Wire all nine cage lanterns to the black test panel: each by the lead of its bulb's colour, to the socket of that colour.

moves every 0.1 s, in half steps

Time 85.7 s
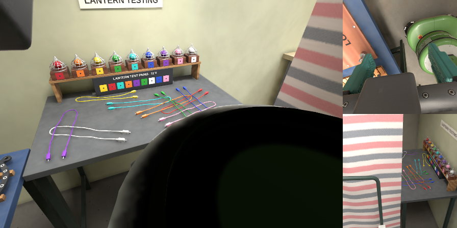C534 R438576256500600500598500520094e466531179

hold
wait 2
Re500498498
hold
R500502500e500492498
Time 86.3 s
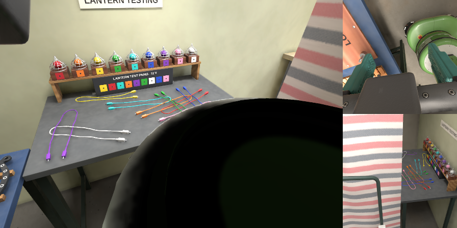C534 R438576256500600500598500520094e466530179

Re500494498
Re500488500
Re500490500
Re500488500
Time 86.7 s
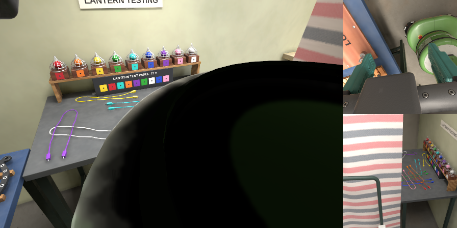C534 R438576256500600500598500520094e466528179

Re503488496
Re502484498
hold
Re500492500
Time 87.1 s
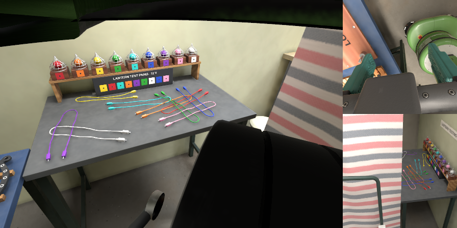C534 R438576256500600500598500520094e466525179

Re502496500
Re504488499
Re504484499
Re504482501
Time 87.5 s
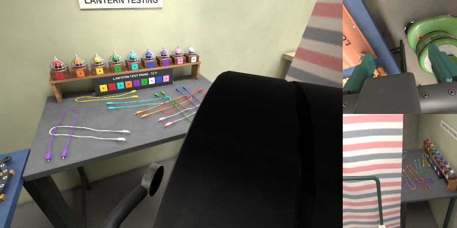C534 R438576256500600500598500520094e466523179

Re504482501
Re504482501
Re504482501
Re504484501
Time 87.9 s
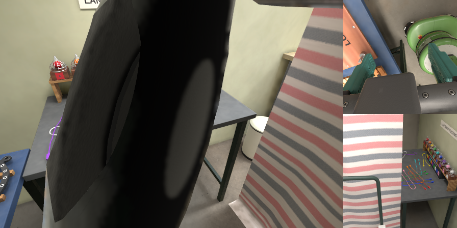C534 R438576256500600500598500520094e467519179

Re504484501
Re504484501
Re504484501
Re504486503
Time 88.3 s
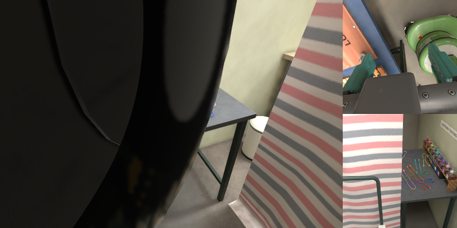C534 R438576256500600500598500521094e468516179

R500498500e506484503
Re506482503
Re506482503
Re504486503
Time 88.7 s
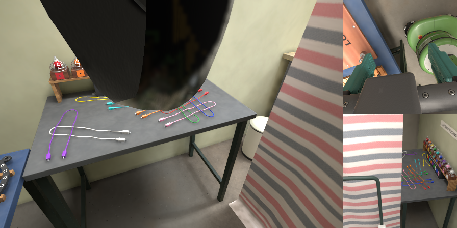C534 R438576256500600500598500520094e469512180

R500498500e502490500
Re502492500
hold
hold
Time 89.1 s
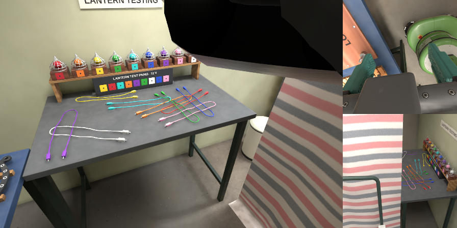C534 R438576256500600500598500520094e470511180

hold
hold
E499502
E495519
E488546
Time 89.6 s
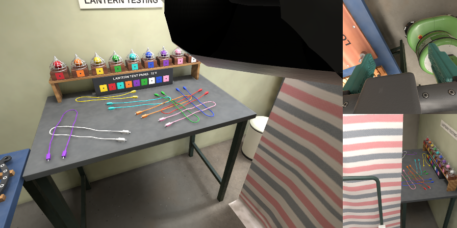C534 R438576256500600500598500520094e470511180

E482571
E480578
E484563
hold
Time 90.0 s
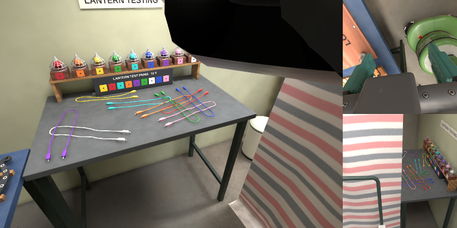C534 R438576256500600500598500520094e470511180

hold
hold
hold
hold
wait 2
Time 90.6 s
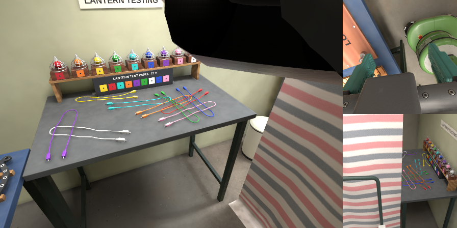C534 R438576256500600500598500520094e470511180

B501499500
B505498501
B510496503
B515494505
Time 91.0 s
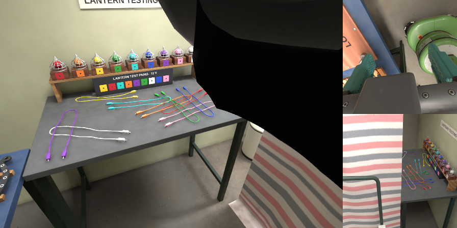C534 R438576259500600500598500521094e470511182

B520492506
B524490507
B529488509
B533486510
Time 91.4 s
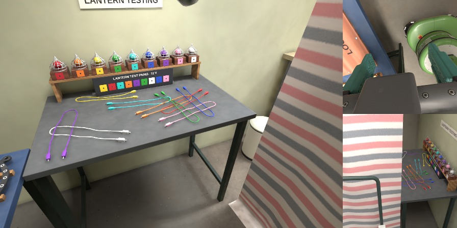C534 R439576269500600500597500524094e472511192

B536485511
B539484512
B542483512
B544482513
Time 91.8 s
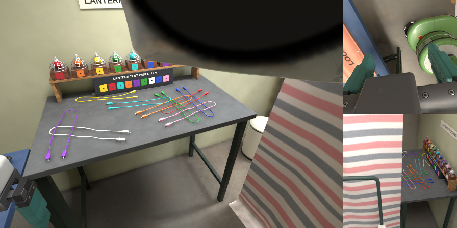C534 R439576285500600500596500527094e475511208

B545481514
B546481514
B547481513
B546481513
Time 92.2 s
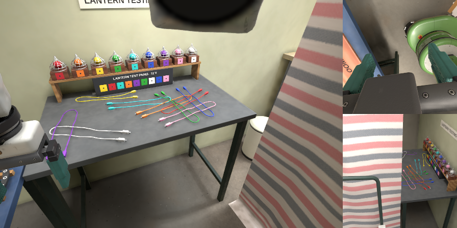C534 R438576303500600500595500531094e478511228

B545481514
B544482513
B542483512
B539484512
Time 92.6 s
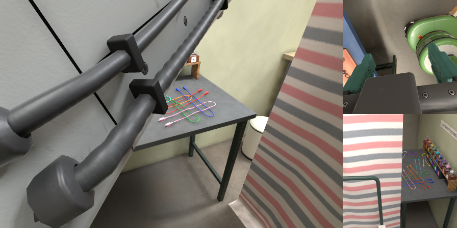C534 R437576320500600500594500535094e479511247

B535485511
B532486509
B528488508
B524490507
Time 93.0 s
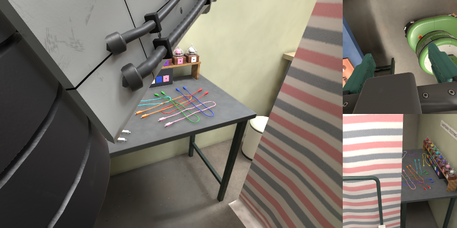C534 R436576332500600500593500538094e480511261

B519492506
B514494505
B509496503
B504498501
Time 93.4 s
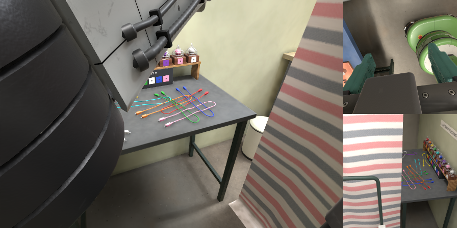C534 R435576337500600500592500539094e481511267

hold
hold
R502500517502500500460
R504502538504500501460
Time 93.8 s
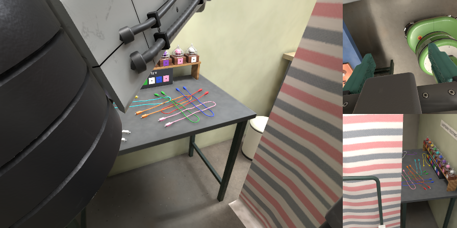C534 R436576339500600501592500539094e480511268

R507504561507500504460
R508504580509500504500
R512504601515500506460
R513504616519500508460
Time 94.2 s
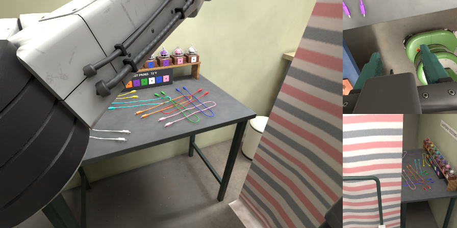C534 R438577357496599510592500539064e471519274

R513504624523500509460
R512506626523500509463
R513504624523500509500
R514504618521500509500
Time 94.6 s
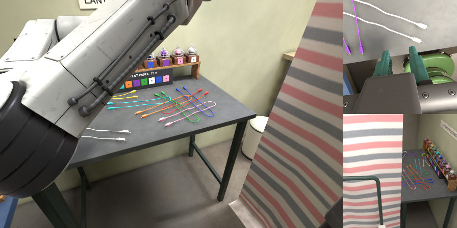C534 R440578384490596525592500539028e460532286

R513504606517500508500
R510504591513500505500
R508502572511500505500
R506500555507500504500
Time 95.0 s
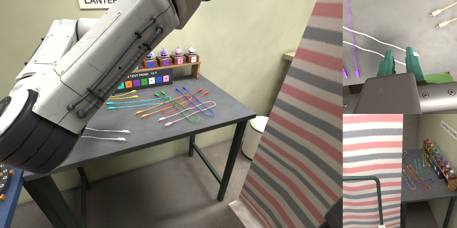C534 R442579402486593534592500539022e453541300

R504500530
hold
R500500500
hold
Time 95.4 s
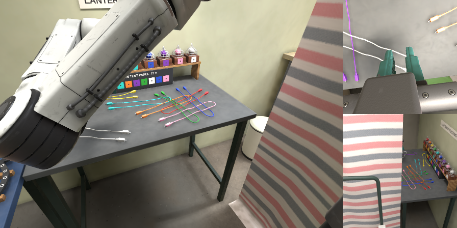C534 R443579405485593534592500539022e451542304

R502500502
R503506515
R505514532
R508524553
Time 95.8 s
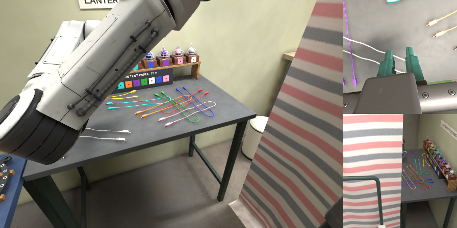C534 R443581409486593534592500539022e450544307

R512532573
R516542592
R520548603
R520550609
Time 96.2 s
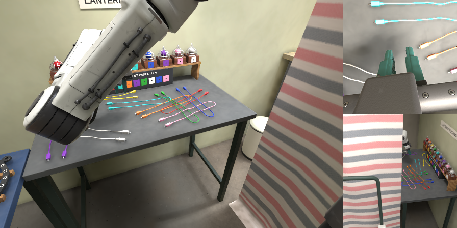C534 R447591430486593534592500539022e445551326

R518550609
R518546603
R515542594
R513534579
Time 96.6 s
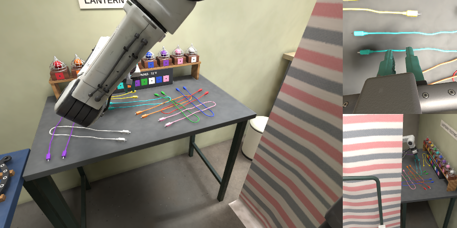C534 R451601451486593534592500539022e446557347

R510528564
R508518547
R505512532
R502506517
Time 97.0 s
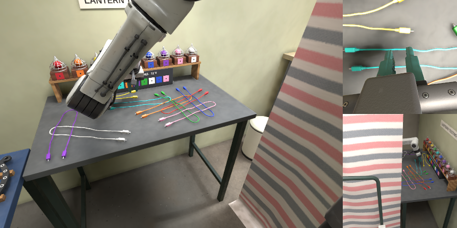C534 R452605460486593534592500539022e447559358

hold
hold
hold
hold
R499500504502510500500
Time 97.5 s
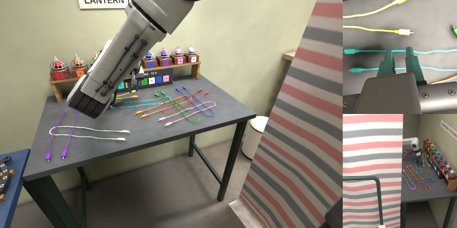C534 R452605460486593535593500538022e447559358

R499502506500520500500
R498504508500530500500
R499506512500540500500
R499506512500550500500
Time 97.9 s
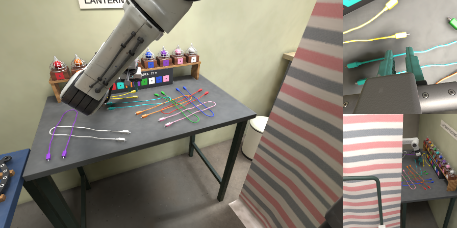C534 R452606462495593537599500514022e444556358

R501506513500558500500e470468507
R501506513500562500500e469466511
R502506511500562500500
R500506508500562500500
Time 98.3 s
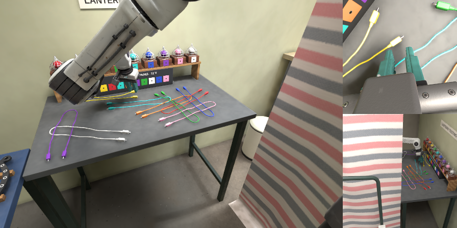C534 R452607465511593535595500469022e438549361

R500504508500562500500
R500504508500562500500
R500506508500562498500
R501506506500562498500
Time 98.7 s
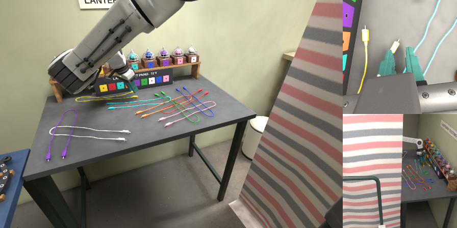C534 R452609467527593526571499430022e435545368

R499506506502562500500
R498506508502558502500
R499506506500552500500e498478547
R499504506500544500500
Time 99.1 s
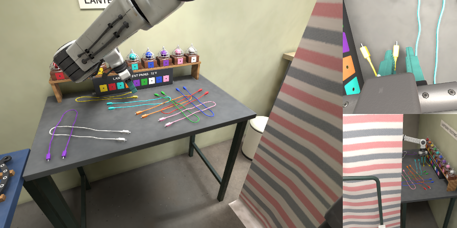C534 R452610468535593514537500407022e435541378

R496504507500536500500
R496506509500524500500
R496506509502514500500
R497502505
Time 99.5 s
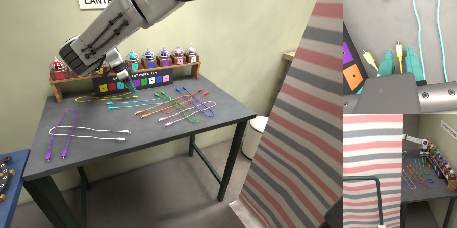C534 R451611470537593509522500402022e436539384

R500500502
hold
hold
R500512502501504504500
R498524502503506507500
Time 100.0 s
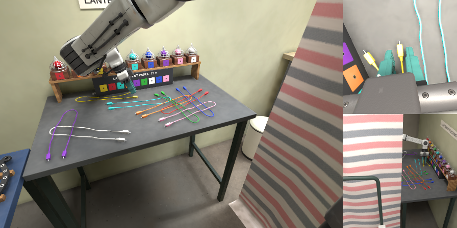C534 R451613470535593509520501402022e436539385

R498532502503508507500
R496534501505508507500
R500530502503506505500
R500520500
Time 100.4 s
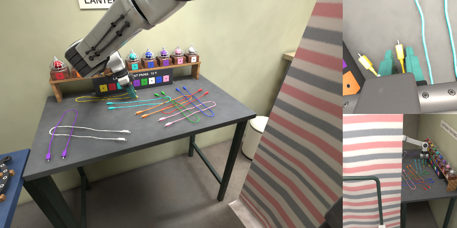C534 R450620470532594509515504401022e438541386

R500510500
hold
hold
R500498500500500502478
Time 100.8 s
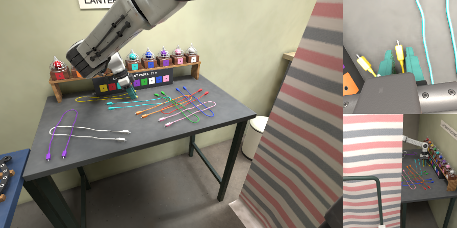C534 R450621471532594509515504401022e439542386

hold
R500500500500500500500
R500500500
hold
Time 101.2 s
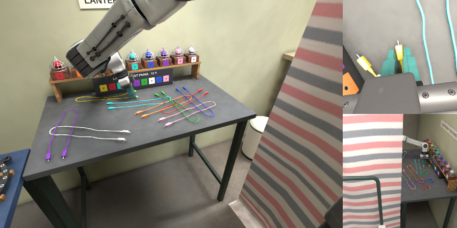C534 R450621471532594509515504401012e439542387

hold
hold
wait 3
R500484500
R500466498
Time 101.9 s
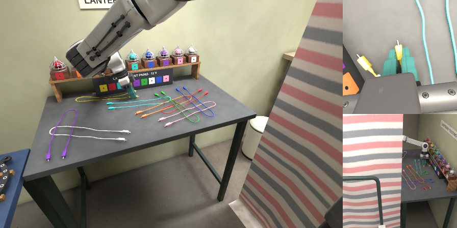C534 R450619471532594509515504401011e439541386

R500444490500504500500e475476482
R499428479500508498500e469470474
R492412463498514498500e463464463
R486406445498520498500e461462454
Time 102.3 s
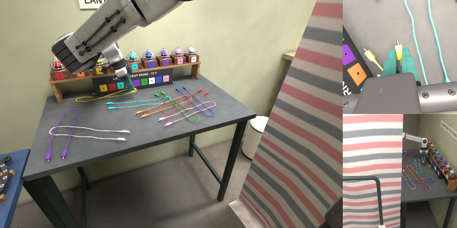C534 R449605466532594507510504401011e432535381

R473420422498524498500e463466438
R463442403497528497500e468474425
R459472390497530497500e478486419
R461494384497530497500e485492414
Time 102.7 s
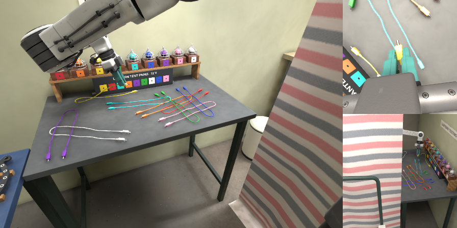C534 R442592447534594500491503400011e425530365

R459510382497528497500e492496418
R459522384495528497500e498498420
R462538389497528497500e504502427
R467554402497526497500e508506440
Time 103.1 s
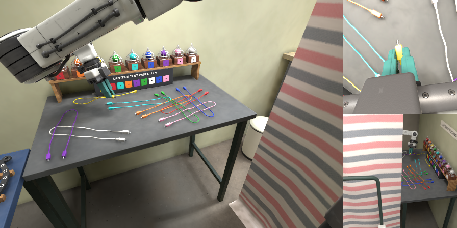C534 R434597423535593490470501405011e425529347

R478572433496520499500
R489582469498516500500
R496576489500512500500
R499564496500508500500
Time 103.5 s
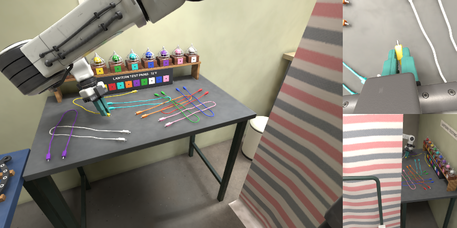C534 R431613413535593485458500409011e428535345

R500546500
R502530500500500502511
R500514500
hold
